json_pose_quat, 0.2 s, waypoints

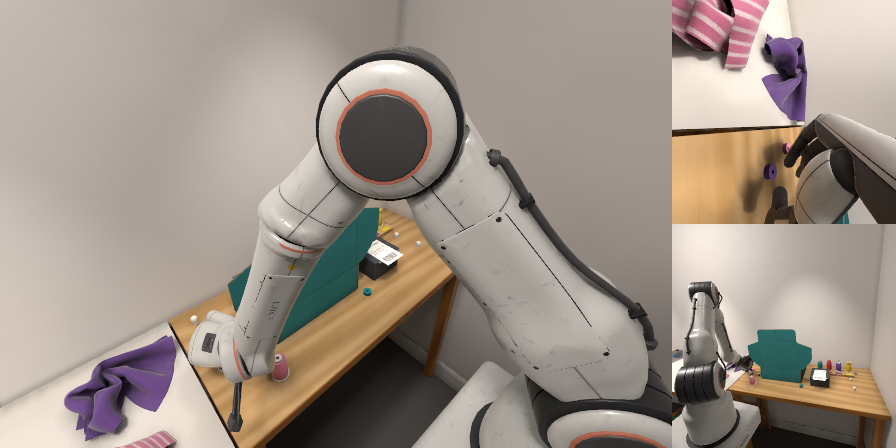R 603 227 27, 35 -43 -83, 77 63 -1, 19, tips 25 38 155, 24 95 157, 9 61 105, -14 57 94, -30 55 84. Base. Camera 97 321 675, 66 -54 -53, -64 -77 -1
{"arm": {"position": [0.603, 0.227, 0.027], "rotation": [0.262, 0.408, 0.865, -0.127], "gripper": 0.019, "thumb": [0.025, 0.038, 0.155], "index": [0.024, 0.095, 0.157], "middle": [0.009, 0.061, 0.105], "ring": [-0.014, 0.057, 0.094], "little": [-0.030, 0.055, 0.084]}, "base": [0.000, 0.000, 0.000]}

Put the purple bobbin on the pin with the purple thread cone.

{"arm": {"position": [0.606, 0.230, 0.022], "index": [0.024, 0.094, 0.157], "little": [-0.030, 0.056, 0.084]}}
